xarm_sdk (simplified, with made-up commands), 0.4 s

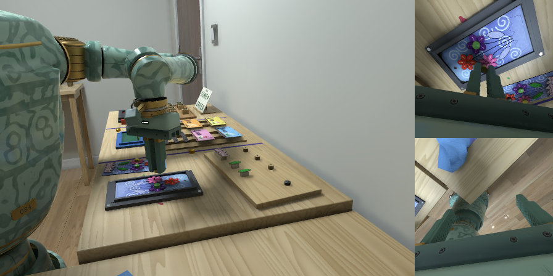R 385 -256 1025, 0 0 -100, 0 -100 0, 110. L 402 141 846, 1 -1 -100, -99 15 -1, 12. Base. Camera 702 -398 1103, -30 90 -31, 95 30 -3
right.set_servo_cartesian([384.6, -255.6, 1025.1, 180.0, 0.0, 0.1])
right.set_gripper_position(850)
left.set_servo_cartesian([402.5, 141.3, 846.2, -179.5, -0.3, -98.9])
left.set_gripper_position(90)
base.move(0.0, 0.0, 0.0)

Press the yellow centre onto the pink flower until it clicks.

right.set_servo_cartesian([384.7, -255.6, 1025.0, 180.0, 0.0, 0.1])
left.set_servo_cartesian([394.0, 139.3, 836.2, -179.7, -0.4, -99.0])
left.set_gripper_position(52)
base.move(0.1, 0.1, 0.0)
